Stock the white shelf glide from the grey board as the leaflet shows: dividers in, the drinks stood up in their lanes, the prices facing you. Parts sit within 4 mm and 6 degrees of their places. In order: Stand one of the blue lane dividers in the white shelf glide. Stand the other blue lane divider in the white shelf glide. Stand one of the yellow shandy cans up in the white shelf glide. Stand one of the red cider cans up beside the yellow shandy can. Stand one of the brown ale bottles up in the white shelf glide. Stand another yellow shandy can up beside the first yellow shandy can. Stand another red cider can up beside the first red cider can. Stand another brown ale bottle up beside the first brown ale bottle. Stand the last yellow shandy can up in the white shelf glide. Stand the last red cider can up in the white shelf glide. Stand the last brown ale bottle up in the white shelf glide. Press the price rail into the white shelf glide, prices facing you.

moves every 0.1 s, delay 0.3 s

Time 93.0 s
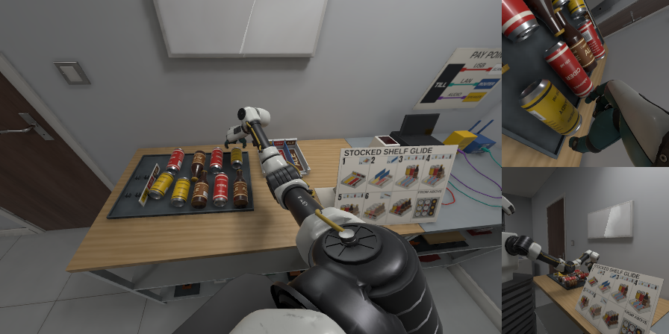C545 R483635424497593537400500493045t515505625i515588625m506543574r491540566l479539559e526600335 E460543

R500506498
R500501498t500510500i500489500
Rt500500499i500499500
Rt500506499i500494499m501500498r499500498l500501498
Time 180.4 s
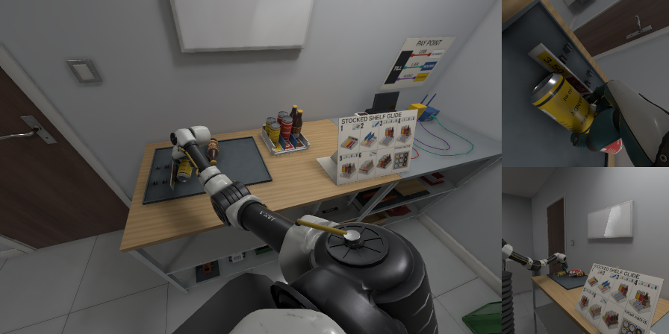C545 R425639402499593537400500496034t515512624i515580626m506543568r490540560l480539555e488601319 E460543

R501489468
R501495471
R501499476m500501499r500501499l500501499
R500500483
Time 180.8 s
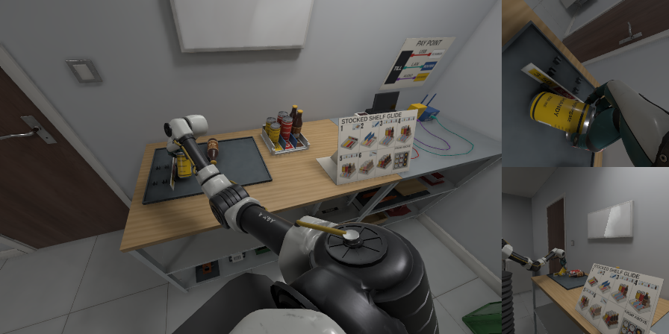C545 R426627397498593538400500496034t515512624i515579626m506544565r490541558l479539552e488604316 E460543

hold
hold
hold
R500488498503501500500t502523496i502477495r500501500l500501500
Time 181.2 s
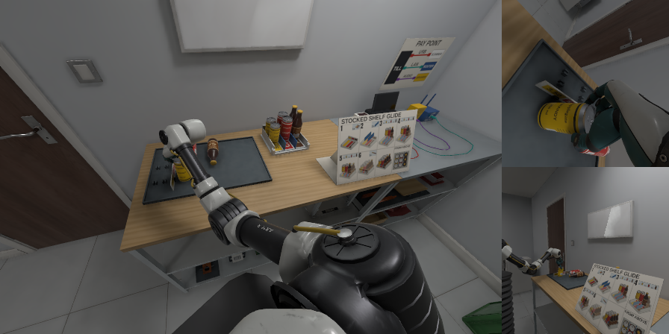C545 R426626387498592538400500496035t515512624i515579626m506545563r490542556l478541551e487610310 E460543

R500476497507501501500t502529494i503471493
R501461497511500501500t502530494
R506456499513500501500t502531494i504470493
R520462506511501501500
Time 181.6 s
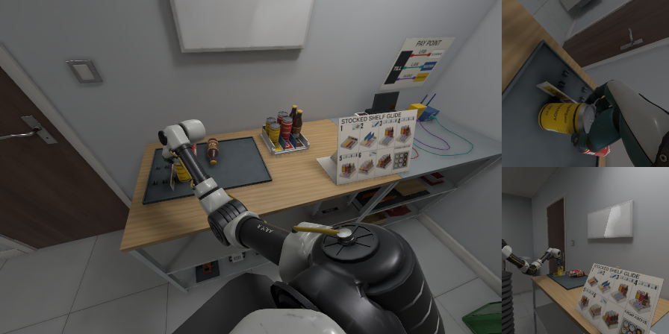C545 R426624387499592540400500497034t515512624i515579625m506545563r490543556l478541551e486610308 E460543

R537477514507503500500
R548489521503504500500
R551495523501504500500
R551498522500504500500
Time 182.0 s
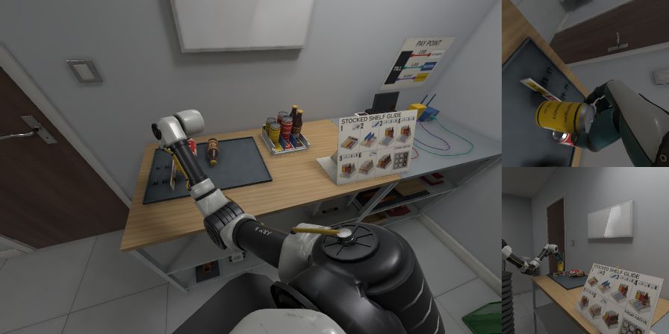C545 R429610388498585553400499497034t515513625i516579626m506545563r490543556l478542551e486610308 E460543

R550498521500504500500
R550498521500504500500
R550497521500504500500
R550497521500504500500
